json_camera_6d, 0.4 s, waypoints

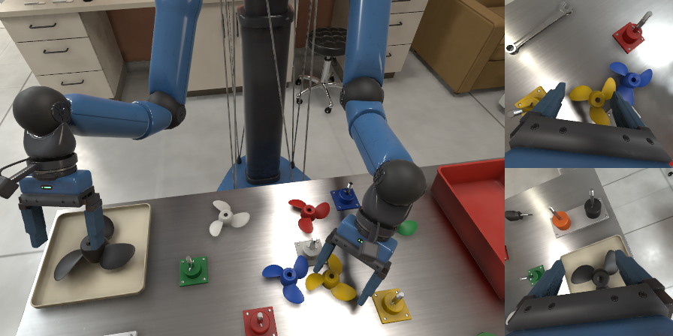R -324 125 545, -1 95 31, -100 -3 4, 94. L 170 215 593, -31 86 40, -77 -48 43, 84. Camera 631, -1 -66 -75
{"right": {"position": [-0.324, 0.125, 0.545], "rotation": [-0.051, 0.305, -0.951, -0.999, -0.027, 0.045], "gripper": 0.094}, "left": {"position": [0.170, 0.215, 0.593], "rotation": [-0.564, 0.176, -0.807, -0.766, -0.476, 0.431], "gripper": 0.084}}

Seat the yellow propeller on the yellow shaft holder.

{"right": {"position": [-0.324, 0.125, 0.545], "rotation": [-0.051, 0.305, -0.951, -0.999, -0.027, 0.044], "gripper": 0.094}, "left": {"position": [0.169, 0.224, 0.603], "rotation": [-0.564, 0.175, -0.807, -0.766, -0.475, 0.432], "gripper": 0.066}}
